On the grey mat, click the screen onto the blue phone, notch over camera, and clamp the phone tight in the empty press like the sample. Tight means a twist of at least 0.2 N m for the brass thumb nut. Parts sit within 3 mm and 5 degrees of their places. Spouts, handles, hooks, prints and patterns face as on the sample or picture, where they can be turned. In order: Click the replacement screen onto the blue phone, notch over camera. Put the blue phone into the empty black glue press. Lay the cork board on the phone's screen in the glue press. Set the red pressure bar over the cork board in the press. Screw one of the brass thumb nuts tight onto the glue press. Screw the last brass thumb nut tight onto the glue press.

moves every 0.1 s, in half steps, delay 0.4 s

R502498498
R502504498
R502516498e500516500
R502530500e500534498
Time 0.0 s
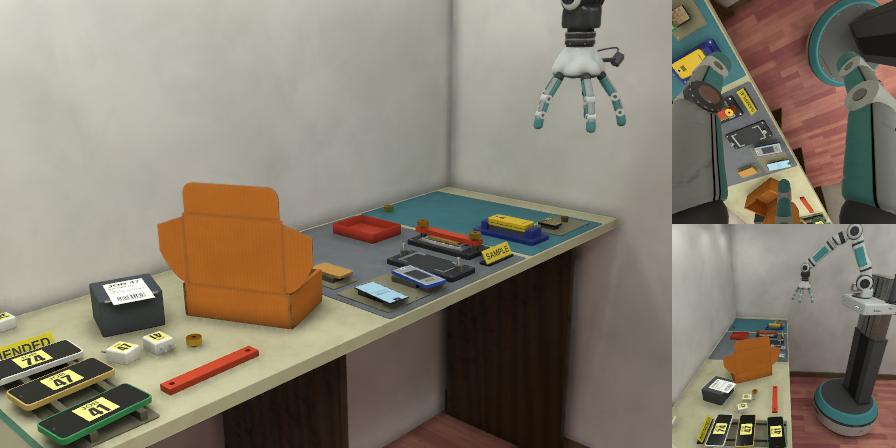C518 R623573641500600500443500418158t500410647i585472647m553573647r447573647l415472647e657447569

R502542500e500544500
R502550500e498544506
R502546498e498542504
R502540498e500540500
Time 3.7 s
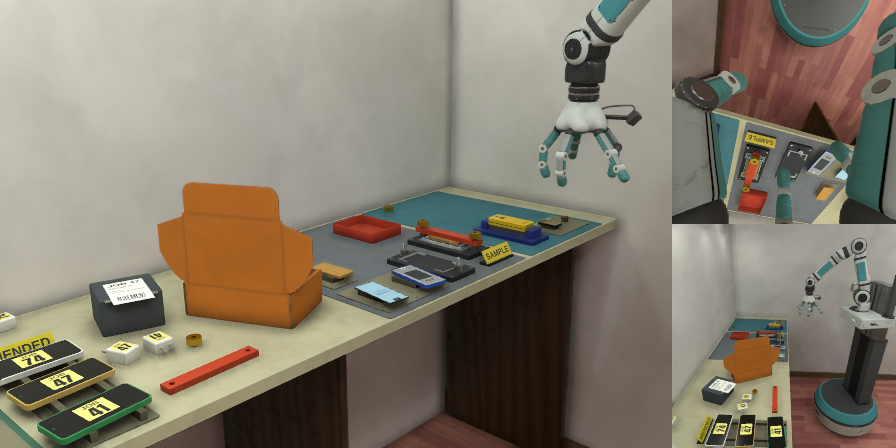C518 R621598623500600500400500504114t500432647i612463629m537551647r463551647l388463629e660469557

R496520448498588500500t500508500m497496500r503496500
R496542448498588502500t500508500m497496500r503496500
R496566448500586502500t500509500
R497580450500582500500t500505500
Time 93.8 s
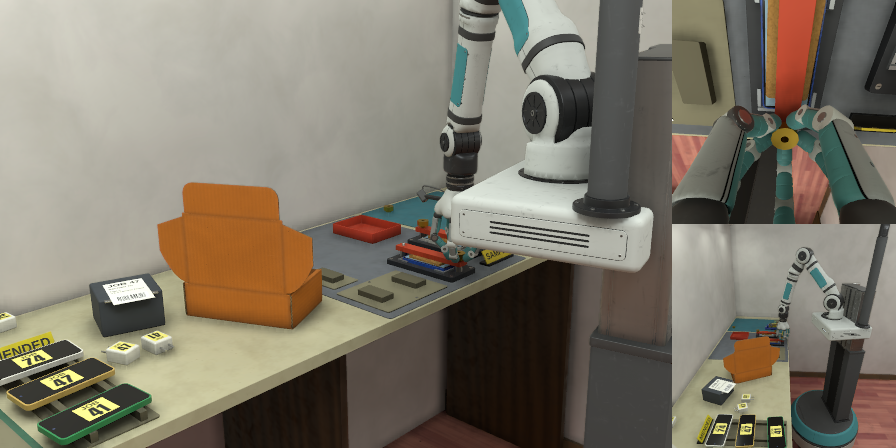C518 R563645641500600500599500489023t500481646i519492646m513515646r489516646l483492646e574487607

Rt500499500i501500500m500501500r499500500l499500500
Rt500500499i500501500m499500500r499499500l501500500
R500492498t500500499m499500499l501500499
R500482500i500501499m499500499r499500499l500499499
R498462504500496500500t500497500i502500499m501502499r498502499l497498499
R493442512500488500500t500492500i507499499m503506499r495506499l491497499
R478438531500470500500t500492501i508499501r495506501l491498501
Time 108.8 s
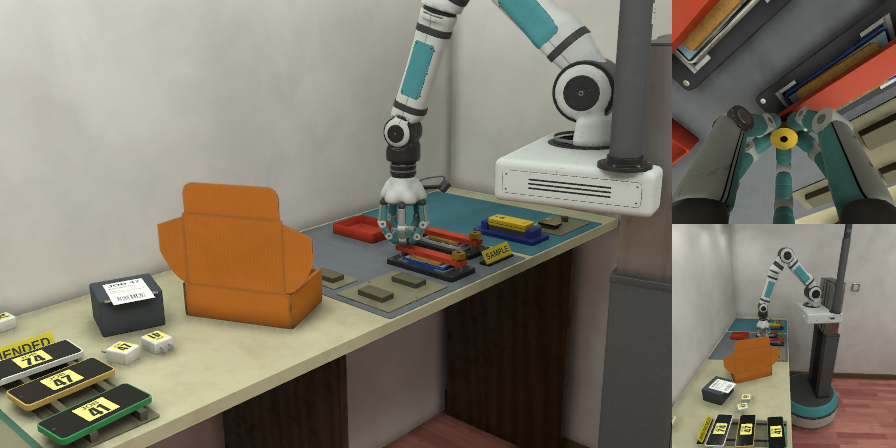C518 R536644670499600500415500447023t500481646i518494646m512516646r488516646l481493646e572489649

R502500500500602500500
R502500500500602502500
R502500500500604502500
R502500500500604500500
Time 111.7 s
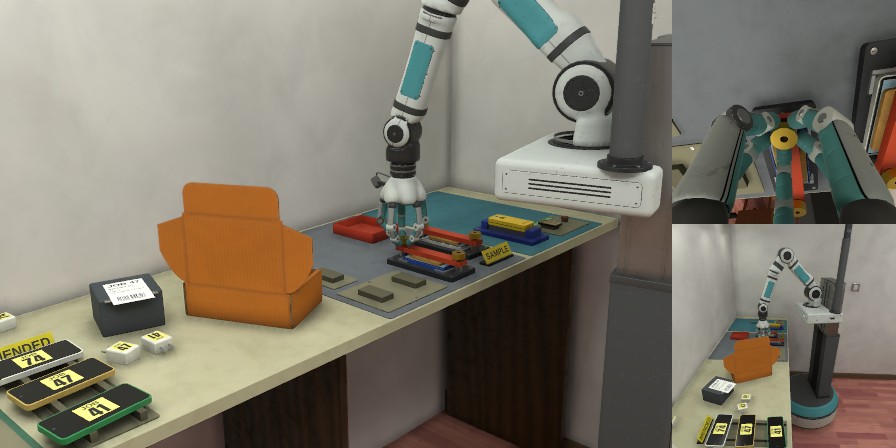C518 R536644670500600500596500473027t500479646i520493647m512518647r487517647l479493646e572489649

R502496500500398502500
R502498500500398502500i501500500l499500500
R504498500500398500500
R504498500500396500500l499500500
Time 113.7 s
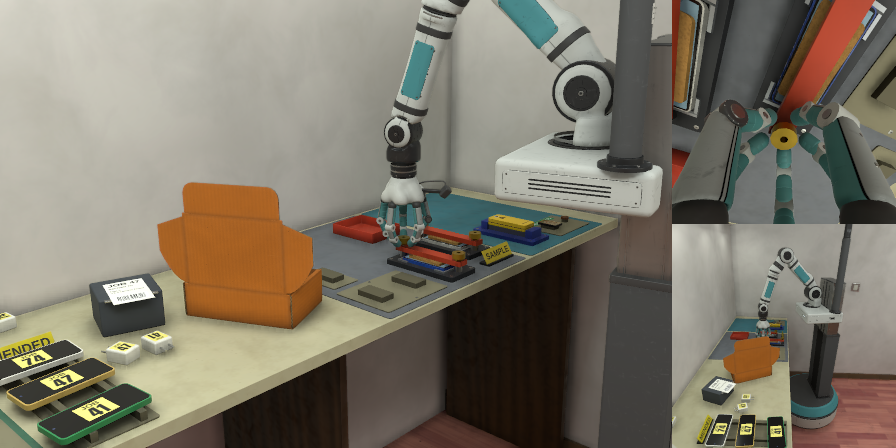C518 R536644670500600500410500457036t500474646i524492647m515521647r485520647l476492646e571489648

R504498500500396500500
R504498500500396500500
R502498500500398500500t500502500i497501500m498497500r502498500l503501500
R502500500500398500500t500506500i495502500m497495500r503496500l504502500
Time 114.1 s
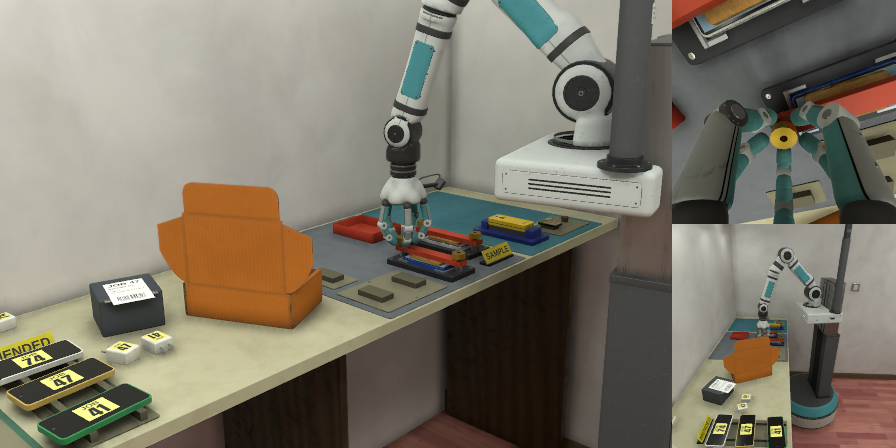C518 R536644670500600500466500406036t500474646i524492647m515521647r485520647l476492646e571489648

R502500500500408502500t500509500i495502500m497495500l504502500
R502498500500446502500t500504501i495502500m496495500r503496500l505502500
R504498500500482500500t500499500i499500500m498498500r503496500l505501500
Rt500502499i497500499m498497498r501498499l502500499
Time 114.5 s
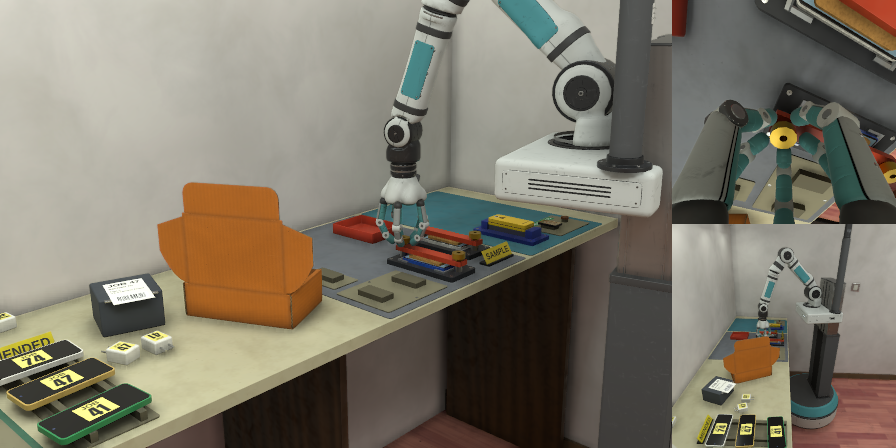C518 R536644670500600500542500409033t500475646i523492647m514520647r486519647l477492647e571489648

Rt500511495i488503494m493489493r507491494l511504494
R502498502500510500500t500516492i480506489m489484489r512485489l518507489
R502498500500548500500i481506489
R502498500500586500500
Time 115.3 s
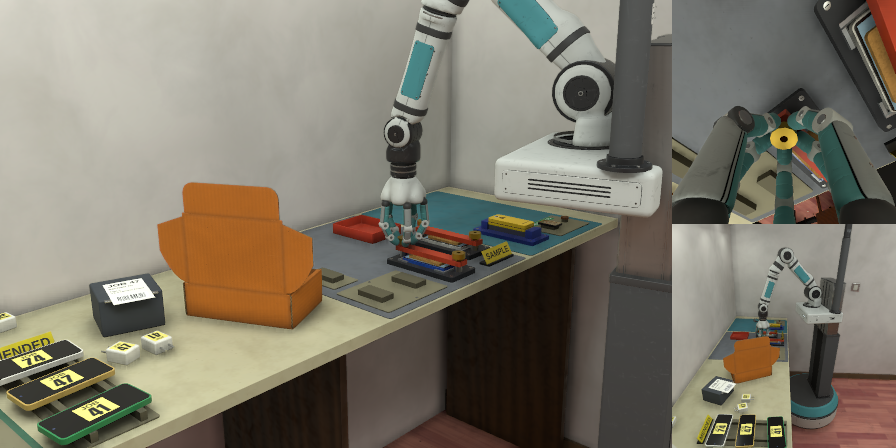C518 R536645670500600500550500414023t500480647i519494647m512516647r489516647l481494646e571489648

R504496500500606500500r513479485
R504496500500604500500
R502496500500604500500
R502496500500606500500
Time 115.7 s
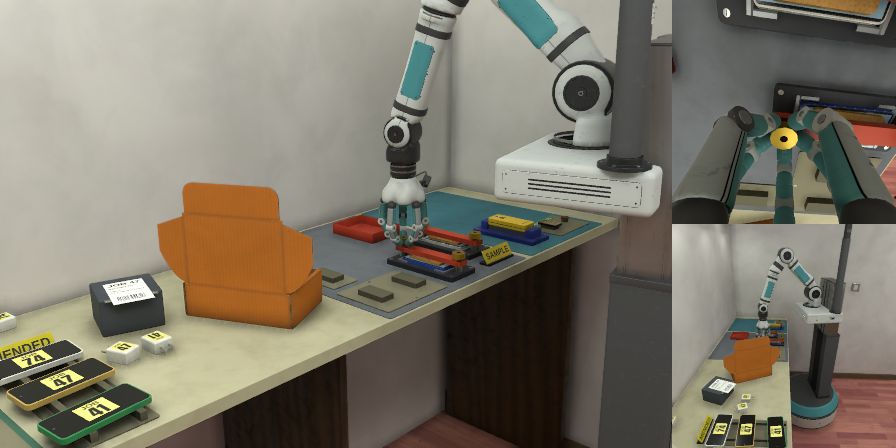C518 R536645670500600500473500404023t500481646i519495647m511515647r489516646l481494646e571489649

R504496500500606500500
R504496500500604502500
R504496500500604502500
R504496500500606500500
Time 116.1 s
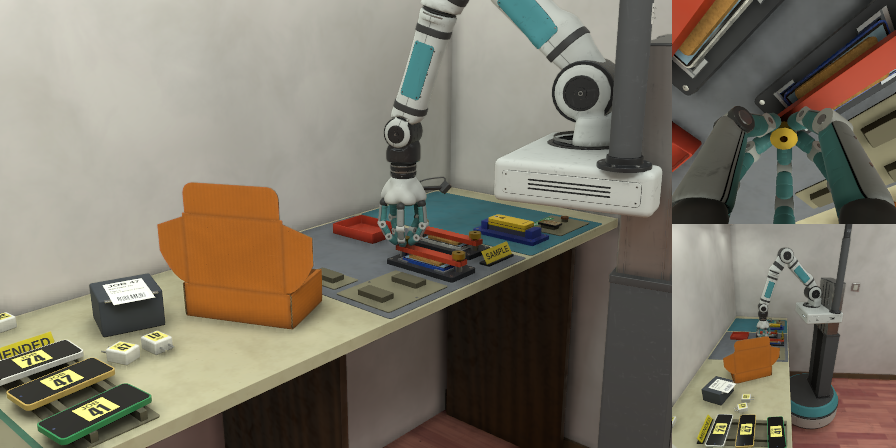C518 R536645670500600500412500452023t500481646i519495647m511515647r489516646l481494646e571489648

R502496500500606500500
R502496500500604500500
R504496500500604502500
R502496500500606502500
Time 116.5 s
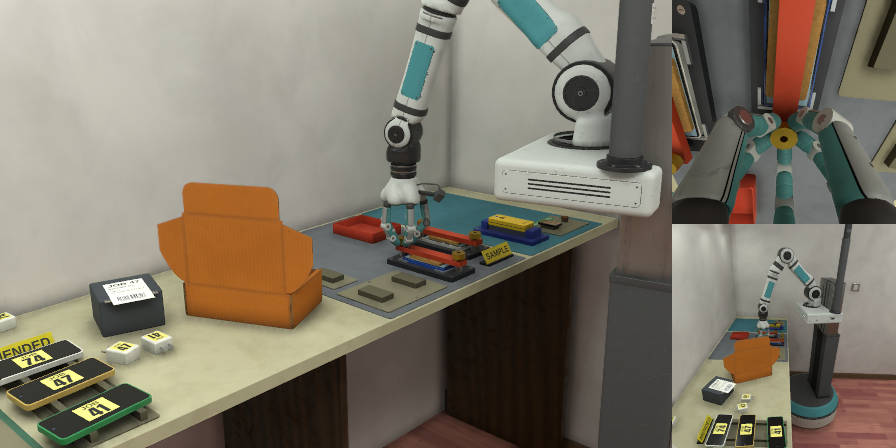C518 R536645670500600500404500529023t500481646i519495647m511515647r489516646l481494646e571489649

R502496500500606500500
R502496500500606500500
R502496500500604500500
R502496500500604500500
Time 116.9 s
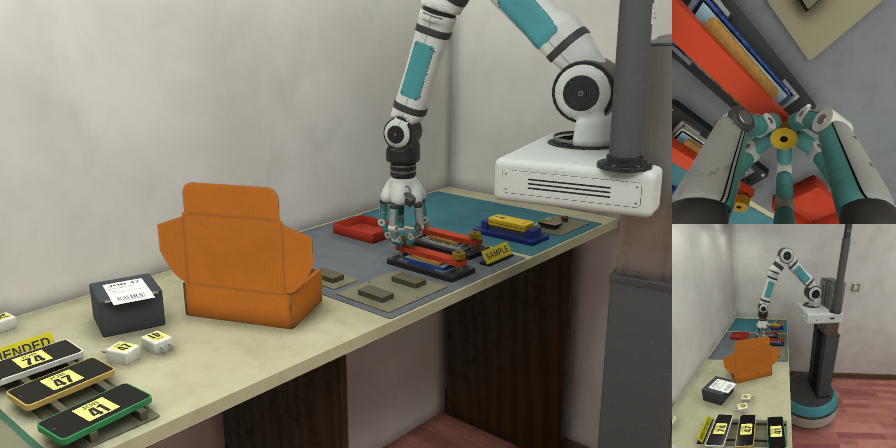C518 R536645670500600500454499589023t500481646i519495647m511515647r489516646l481494646e571489649

R502496500500606500500i475506484r512478485
R502496500500606502500
R502496500500606502500
R502496500500604500500
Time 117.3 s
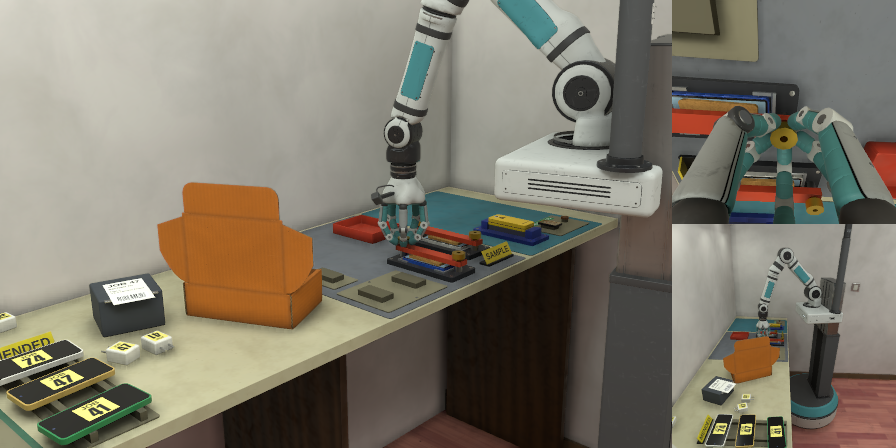C518 R536645670500600500531500595023t500481646i519495647m511515647r489516646l481494646e571489649

R502496500500604500500t500516491i479505487m488482487r511481487l520507487
R502496500500604500500t500507497i491502496m495492496r505492496l509503496
R502494500500602500500t500499500i500501500m500500501r500500501l500500501
R502496500500572500500i501500500m500501500r499500500l499500500
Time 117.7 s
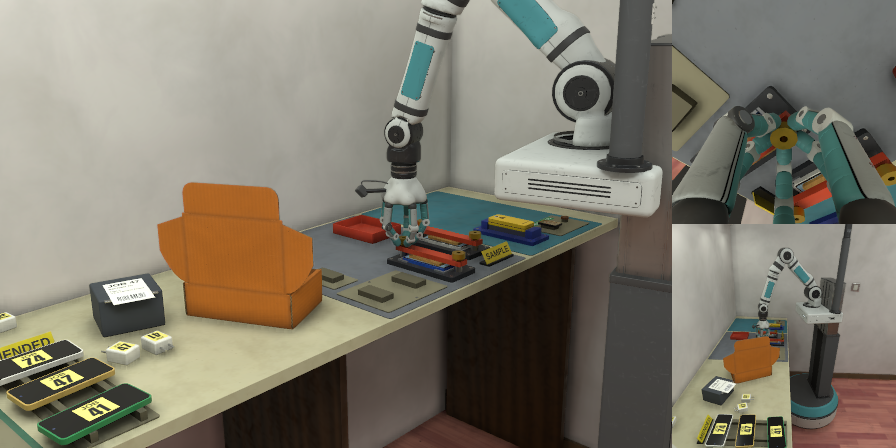C518 R536645670499600500590501544023t500481646i519494646m511515647r489516646l481494646e571489649

R502498500500532500500m500500499r500500499
Rt500500499i500500499m500500499r500500499l500500499
Rt500498499i501499499m501501499r499501499l499499499
Rt500496499i503499499m502503499r497502499l497498499
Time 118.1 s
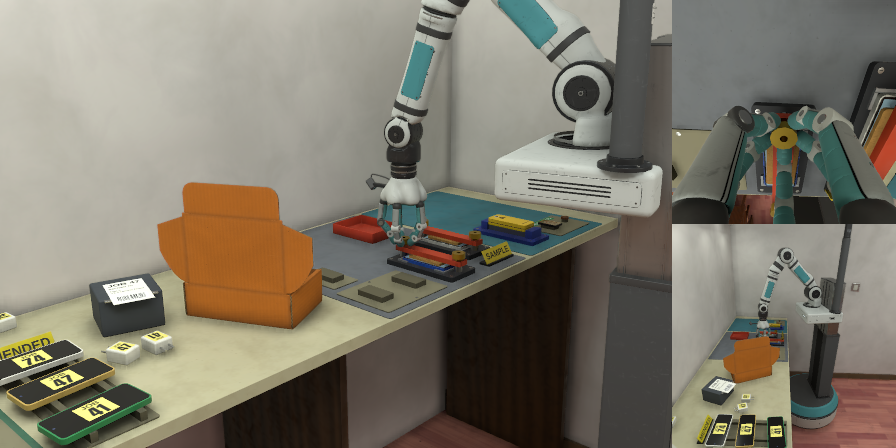C518 R536644670500600500596500471026t500479647i520494647m512517648r488517648l480494647e571489649

Rt500497500r497502499
R504498500500482500500l498499500
R504498500500442500500
R502498500500410500500r500501501
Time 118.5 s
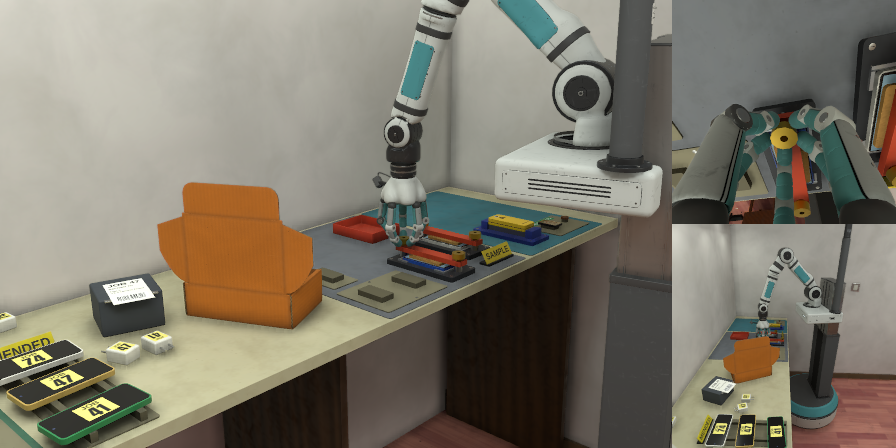C518 R536645670500600500593500464029t500477646i522493646m513518647r487519647l479493646e571489649

R502500500500400500500l499500501
R502500500500398500500
R502498500500398500500
R502498500500398500500
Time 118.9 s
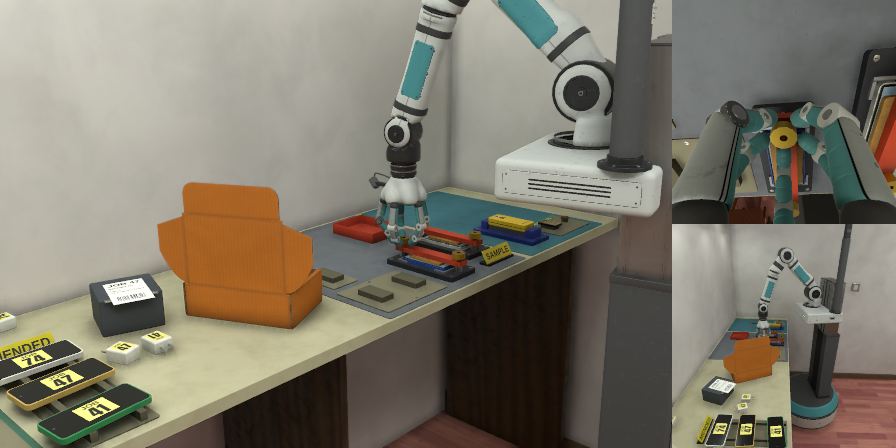C518 R536644670500600500600500492034t500475646i524493646m515520646r485520646l477492646e571489648

R504500500500396500500
R504500500500396500500
R502498500498398500500
R502498500498398500500
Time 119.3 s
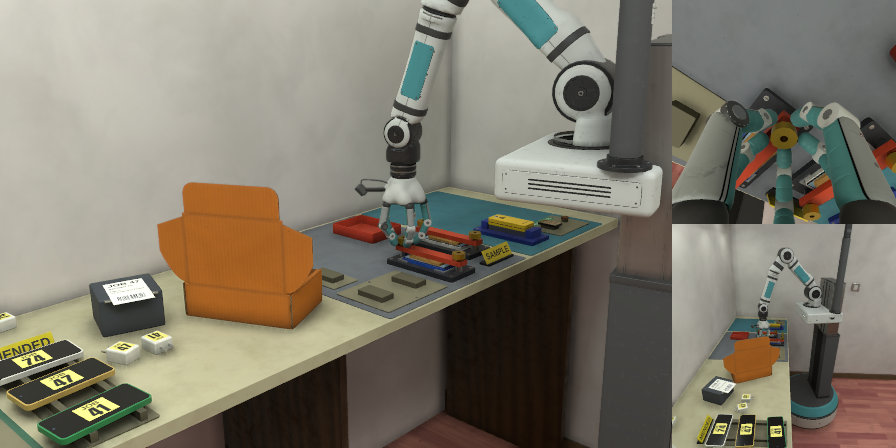C518 R536644670500600500577500564035t500475646i524493646m515520646r485521647l476492647e571489648

R502498500500398500500
R502498500500398502500
R502498500500398502500
R504498502500398500500
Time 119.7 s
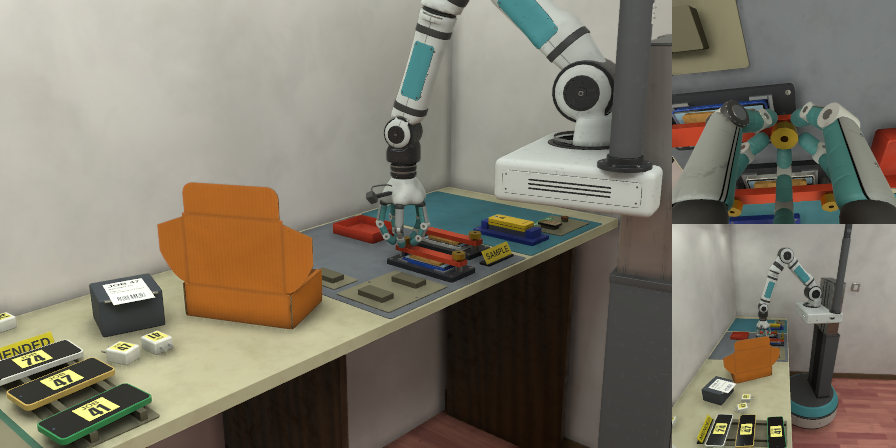C518 R536645670500600500509500600035t500475646i524493646m515520646r485521647l476492647e571489649

R504498500500398500500
R502498500500398500500
R502498500500396500500
R502500500500396500500
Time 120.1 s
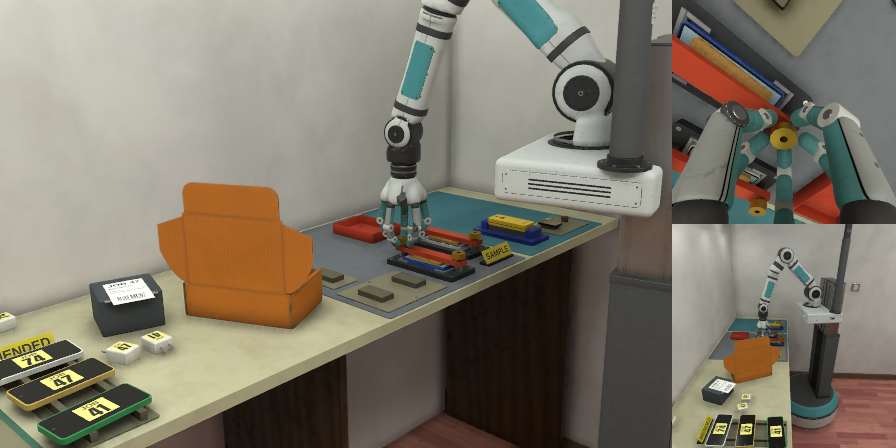C518 R536645670499600500437500578035t500475646i524493646m515520646r485521647l476492647e571489649

R502500500500398500500
R502498500500398500500
R502498500500398500500
R502498500500398502500
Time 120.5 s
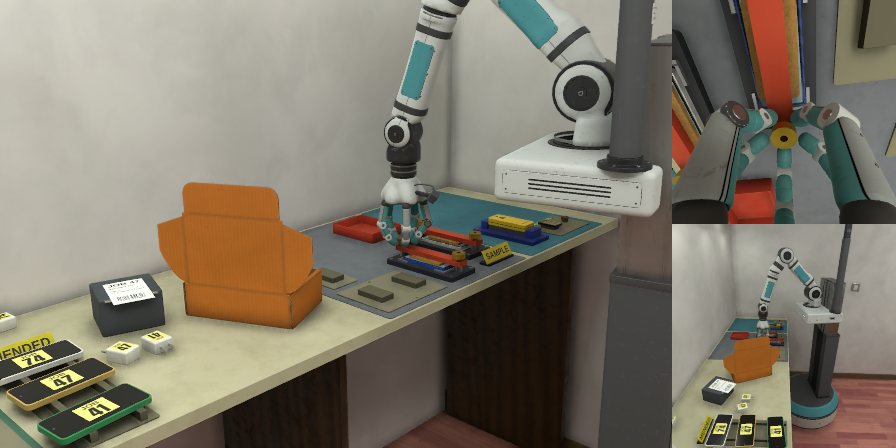C518 R536645670500600500401500510035t500475646i524493646m515520646r485521647l476492647e571489649

R502498500500398502500
R504498502502398500500
R504498500502398500500
R502498500500398500500
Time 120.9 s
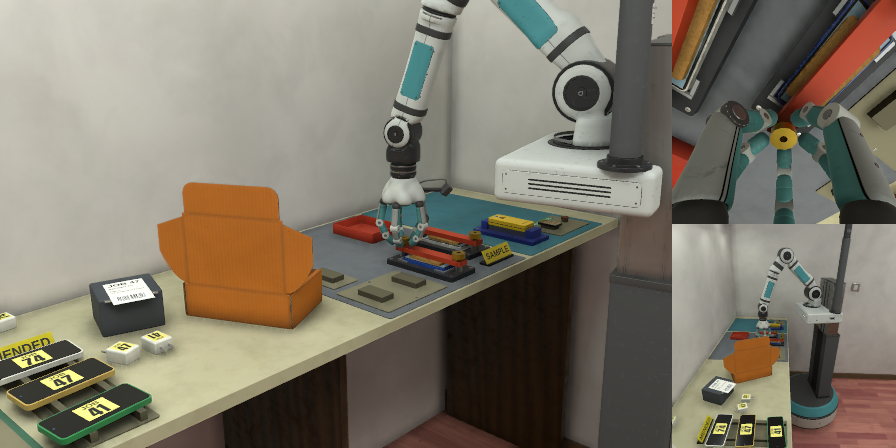C518 R536645670500600500422500438035t500475646i524493646m515520646r485521647l476492647e571489649

R502498500500396500500r501499500l501501500
R502498500500396500500t500504500i497501500m498497500r503496500l505502500
R502498500500398500500i496501501r503495500
R502498500500422500500t500504500m497497500r503495499l505502499
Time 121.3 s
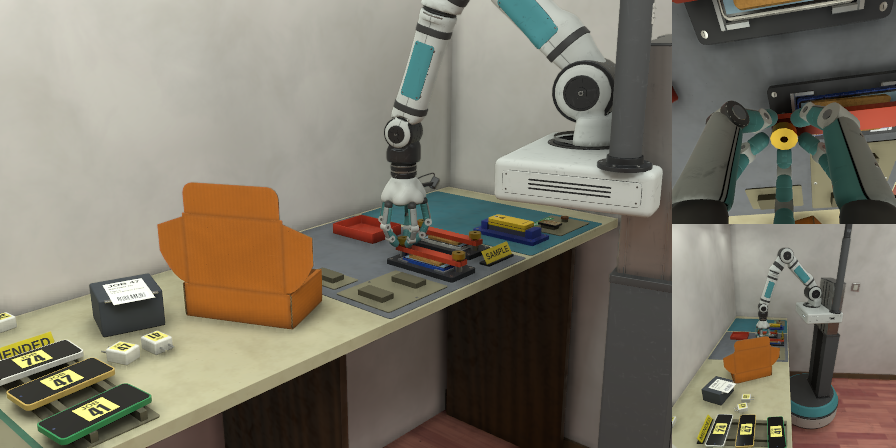C518 R536645670500600500488500401035t500475646i524493646m515520646r485521647l476492647e571489649

R502500500500462500500t500505500i495501500m497496500r503495500l505502500
Rt500503500i497501500m497496500r501500500l501500500
Rt500503498i493502496m497496497r505495496l505502497
R504500500t500510494i484505491m491488491r511487490l515505491
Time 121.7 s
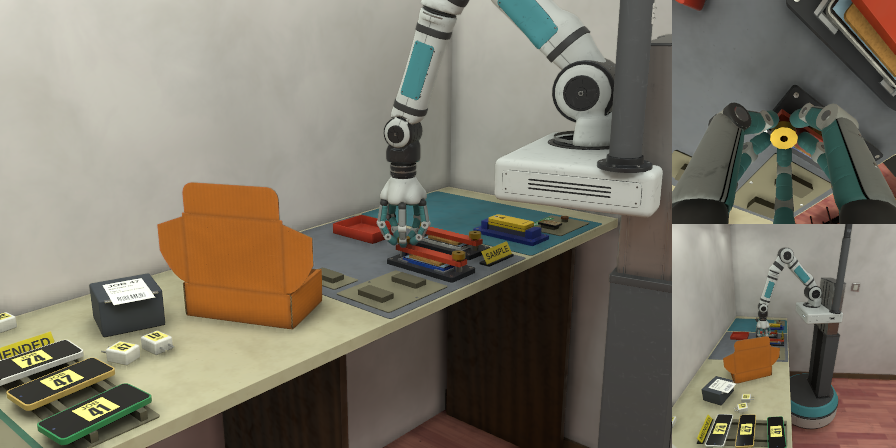C518 R536645670500600500560500420028t500478646i522493647m513518646r487518647l479493647e571489649

R504500500500524500500t500515491i478507486m487482486r515481485l522508486
R502498500500566502500t500512494i482505490m490486491r512485490l517506490
R502498500500596502500r511485490
R504496500500606500500t500512493i481505489m489486490r511484489l517506489
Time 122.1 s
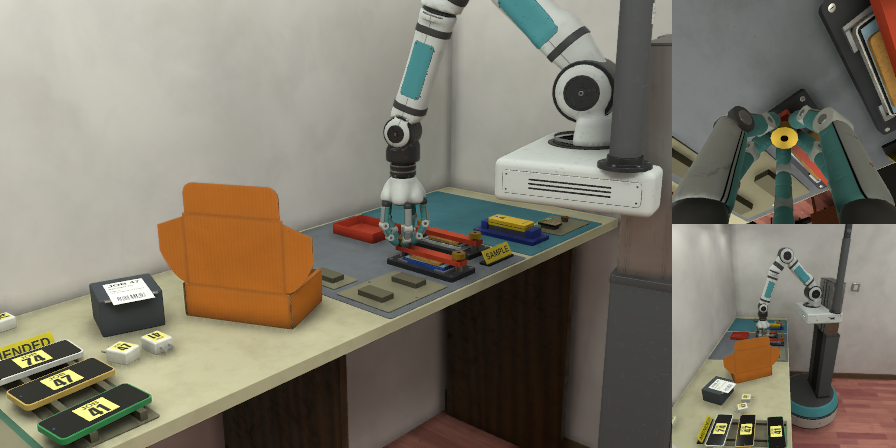C518 R536645670500600500567500426025t500480647i520494647m512517647r487516647l481493647e571489649

R504498500500606500500t500515492i478506487m487483488r513481487l521507487
R504498500500604500500t500517491i476507485m486481486r515479485l523508485
R504496500498604500500
R502496500498606500500
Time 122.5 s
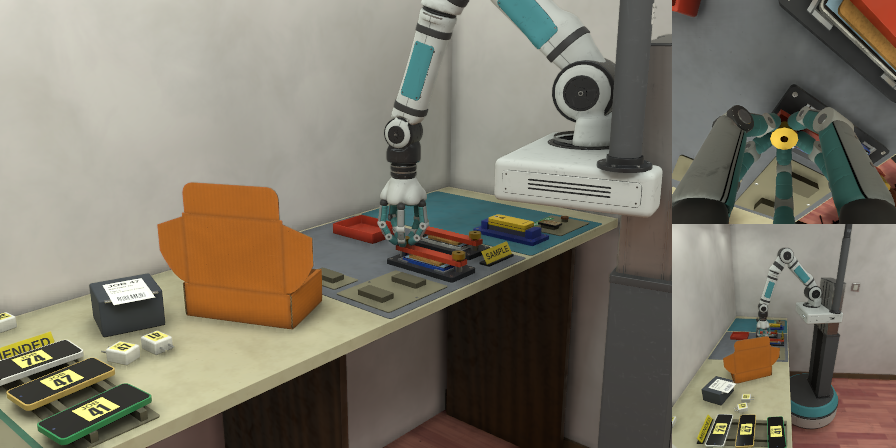C518 R536645670499600500520500402024t500480646i519494646m512516646r488516646l482494646e571489649

R502496500500606500500t500516490r514479484
R504496500500604500500
R504496500500604500500
R502496500500606500500
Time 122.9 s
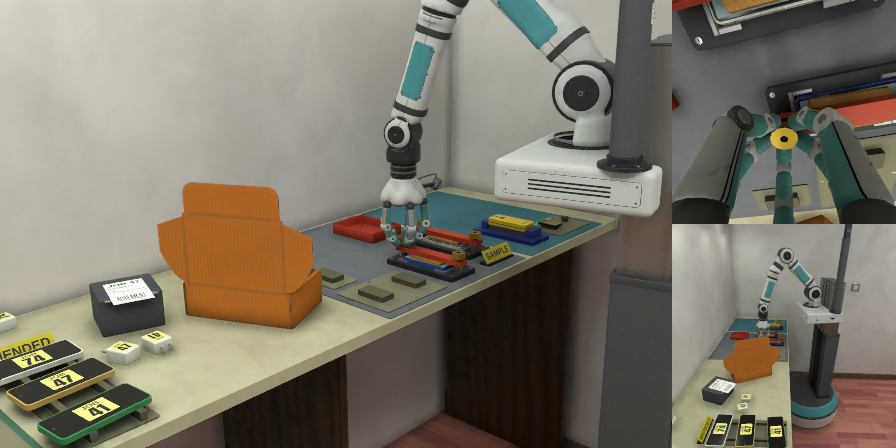C518 R536645670500600500444500417023t500481646i519495646m512516646r489516646l482494646e571489649

R502496500500606500500
R502496500500604500500
R502496500500604500500
R502496500500606500500
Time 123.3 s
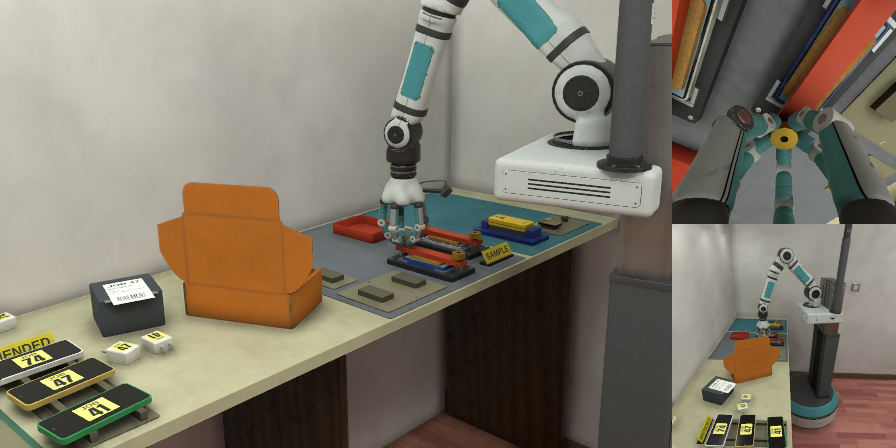C518 R536645670500600500402500482023t500481646i519495646m512516646r488516646l482494646e571489649

R502496500500606500500
R502496500500606502500
R502496500500604502500
R502496500500604500500
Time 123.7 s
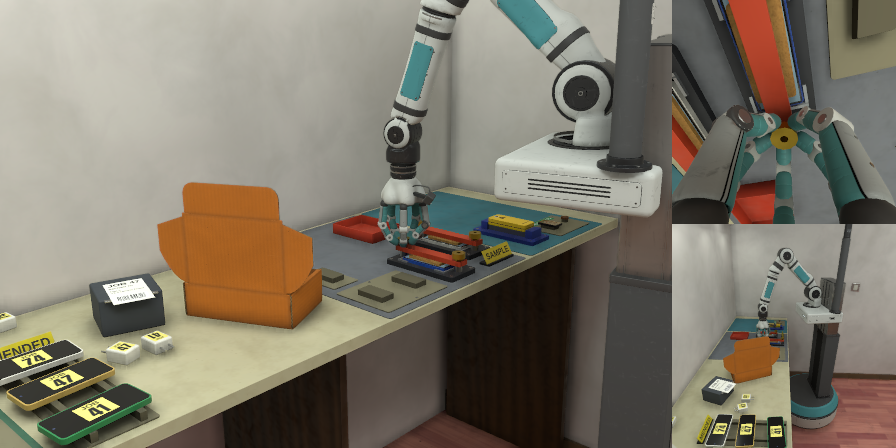C518 R536645670500600500418500558023t500481646i519495646m512516646r488516646l482494646e571489649

R502496500500606500500i476506485m485482486l523509485
R502496500500606500500
R502496500500604500500
R502496500500604500500
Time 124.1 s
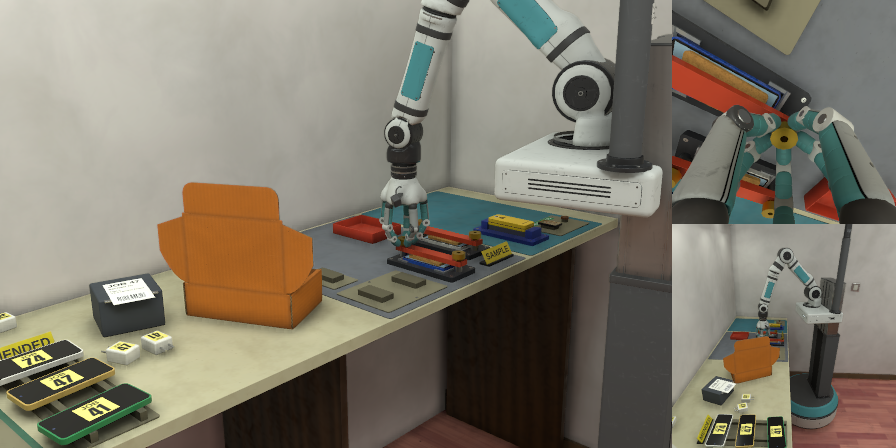C518 R536645670500600500484500599023t500481646i519495646m512516646r488515646l482494646e571489649

R502496500500606500500
R502496500500606500500
R502496500500606500500
R502496500500604500500t500511494i484504491m490488491r509485491l515506491
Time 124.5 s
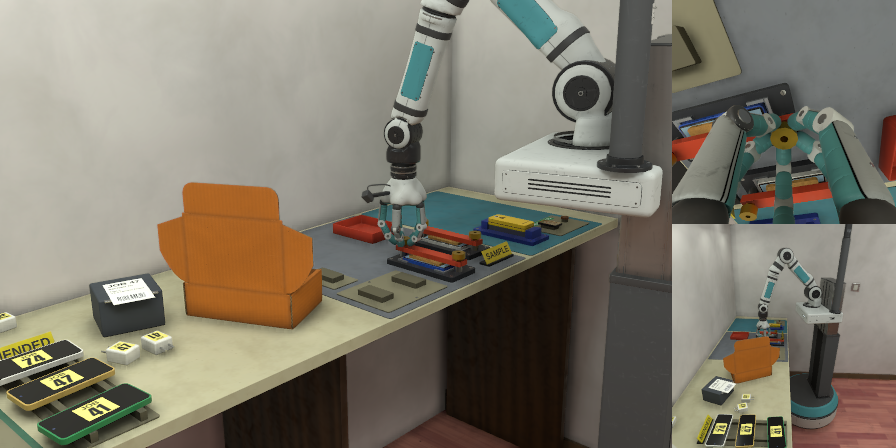C518 R536645670500600500560500580023t500481646i519494646m511516646r488516646l482494646e571489649

R502496500500600500500t500503499i496501498m497497498r502496498l504501498
R502496500500586500500t500499500i501500500m500501500r500501500l499500500
R502496500500548500500
Rm500500499r500500499
